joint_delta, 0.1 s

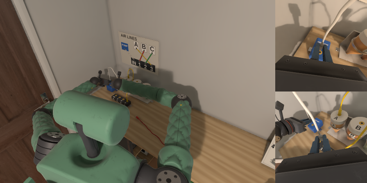R joints 82 -3 -94 75 -145 51 65, 893 400 190, 68 45 -58, 55 -83 0, 12. L joints 49 56 -51 77 -125 29 15, 1015 569 106, 86 -11 -50, -12 -99 0, 12. Torso joints 717. Base. Camera -198 -292 1094, 71 34 -61, 38 -92 -6

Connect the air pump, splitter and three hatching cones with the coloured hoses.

R500500500500500500500488 L488496505500484487509488 B500500500
